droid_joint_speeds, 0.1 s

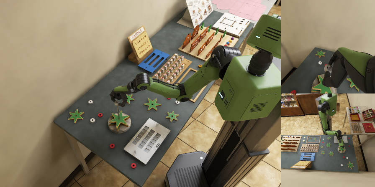R joints 17 14 113 -88 58, 572 -247 199, 32 29 -91, 67 -75 0, 13, tips 17 26 106, 18 64 108, 6 44 69, -10 41 61. Torso joints 830. Base. Camera 579 516 1159, -12 -64 -76, -98 17 1

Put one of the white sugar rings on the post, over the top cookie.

[-0.26, -0.02, -0.29, 0.61, 0.00, 0.90, 0.000, 0.000, 0.000, 0.000, 0.000, 0.000, 0.000, 0.000, 0.000, 0.000, 0.000, 0.000, 0.000, 0.000, 0.000, 0.00]
